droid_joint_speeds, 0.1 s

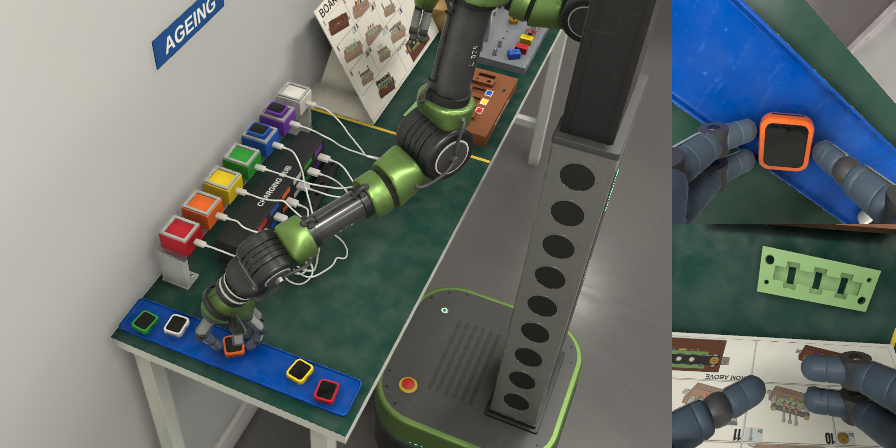R joints 1 -24 123 -39 -88 -100, 337 -290 157, 8 1 -100, -15 99 0, 22, tips 0 -20 130, 12 19 131, -12 19 131. L joints 57 2 78 22 -45 151, 353 573 24, 4 -6 -100, 79 61 0, 39, tips 0 29 146, 12 -27 147, -12 -27 147. Torso joints 827. Base. Camera -214 1330 1292, 30 -63 -72, -90 -43 0

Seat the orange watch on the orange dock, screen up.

[0.00, 0.00, 0.00, 0.00, 0.00, 0.00, 0.83, 0.000, 0.000, 0.000, 0.000, 0.000, 0.000, 0.000, 0.000, 0.000, 0.00, 0.00, 0.00, 0.00, 0.00, 0.00, 0.77, 0.000, -0.026, 0.000, 0.000, 0.033, 0.000, 0.000, 0.026, 0.000, 0.000, 0.000, 0.000, 0.00]
